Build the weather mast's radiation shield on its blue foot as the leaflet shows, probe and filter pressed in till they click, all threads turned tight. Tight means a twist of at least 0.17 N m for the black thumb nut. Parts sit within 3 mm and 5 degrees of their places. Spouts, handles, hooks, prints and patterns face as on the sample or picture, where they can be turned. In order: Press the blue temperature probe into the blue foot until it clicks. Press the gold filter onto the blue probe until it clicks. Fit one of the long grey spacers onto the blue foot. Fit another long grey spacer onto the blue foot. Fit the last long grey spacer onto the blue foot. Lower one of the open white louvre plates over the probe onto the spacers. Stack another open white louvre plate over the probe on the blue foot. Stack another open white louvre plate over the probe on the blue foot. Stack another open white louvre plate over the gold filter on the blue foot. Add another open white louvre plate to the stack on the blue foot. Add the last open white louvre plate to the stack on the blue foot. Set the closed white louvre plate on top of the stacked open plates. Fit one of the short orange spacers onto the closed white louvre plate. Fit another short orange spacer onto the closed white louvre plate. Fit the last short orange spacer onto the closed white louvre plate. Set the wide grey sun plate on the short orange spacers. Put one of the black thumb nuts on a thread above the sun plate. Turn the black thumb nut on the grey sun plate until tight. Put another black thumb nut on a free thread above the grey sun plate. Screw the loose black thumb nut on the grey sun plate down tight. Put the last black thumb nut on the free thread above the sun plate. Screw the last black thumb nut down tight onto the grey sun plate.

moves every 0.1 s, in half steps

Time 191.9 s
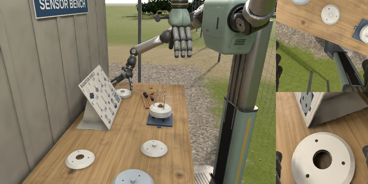C522 R470651640472569434408500539126t500425645i523602629m500574647r477602630e555560674 L536542459499600500485500599126t500576645i523426647m500426647r477426647e607467434

hold
hold
hold
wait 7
R504506499
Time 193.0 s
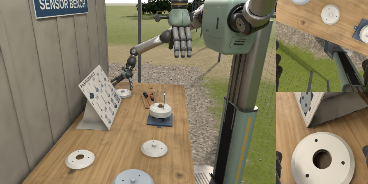C522 R470651640471569434408500539126t500425645i523602629m500574647r477602630e555560674 L536542459499600500485500599126t500576645i523426647m500426647r477426647e607467434

R504516499
R503526497
R502532499501500502500
R502534499
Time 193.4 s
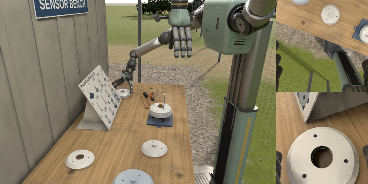C522 R470657640471569434408499539126t500425645i523602629m500574647r477602630e552562669 L536542459499600500485500599126t500576645i523426647m500426647r477426647e607467434

R504530499
R504520499
R503510500
R503502500
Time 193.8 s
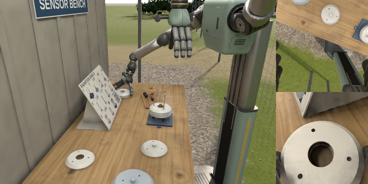C522 R470662640471569434408499539126t500424645i523602629m500574647r477602630e549564664 L536542459499600500485500599126t500576645i523426647m500426647r477426647e607467434

hold
hold
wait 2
R506496498
R507496496
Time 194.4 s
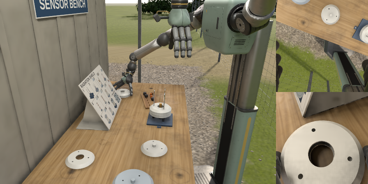C522 R470662640471570434408499539126t500424645i523602629m500574647r477602630e549564664 L536542459499600500485500599126t500576645i523426647m500426647r477426647e607467434

hold
hold
hold
R500496497t500502500m500499500
